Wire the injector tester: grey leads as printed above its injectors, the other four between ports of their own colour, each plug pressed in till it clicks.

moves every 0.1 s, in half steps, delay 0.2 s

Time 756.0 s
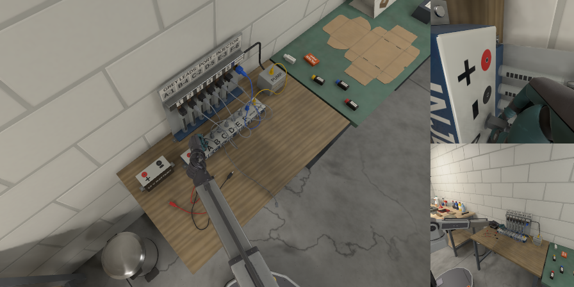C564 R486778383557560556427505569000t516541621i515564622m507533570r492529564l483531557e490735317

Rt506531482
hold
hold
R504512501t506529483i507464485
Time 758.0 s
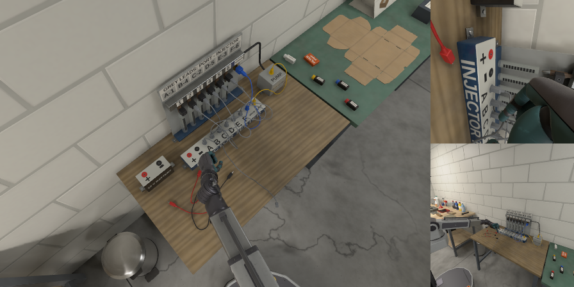C564 R502763352558560554428508569012t515526622i515571623m506536582r492531575l482532568e503721289

R598506422452496475500m500500502
R599514424446490477500r500500501
R599522426443480486500m500500502
R600528428442472496500
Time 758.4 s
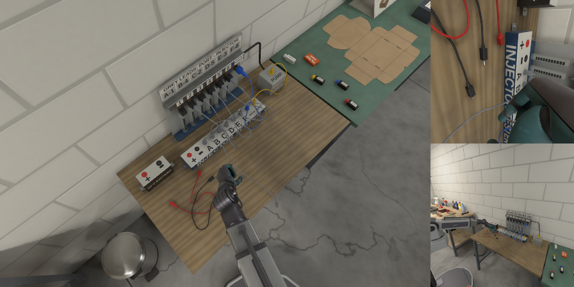C564 R523763334568562539430538561011t515526622i515569623m507536585r492531578l481532570e516713278

R602536432448462507500
R600546436458456520500
R598554442472452531500l501500500
R595562448487450538500
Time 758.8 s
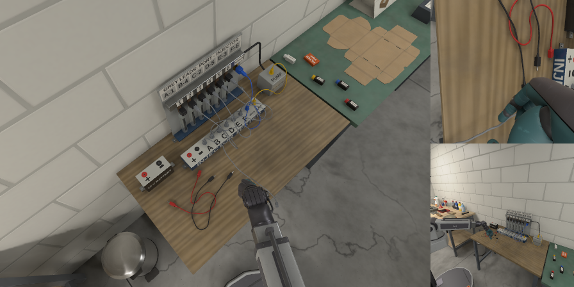C564 R541769320563572529423556530011t515526622i515569623m507536586r491531578l481532571e536710277

R588572455504452541500
R579578460521458541500
R571584469533466535500
R558588479538474527500
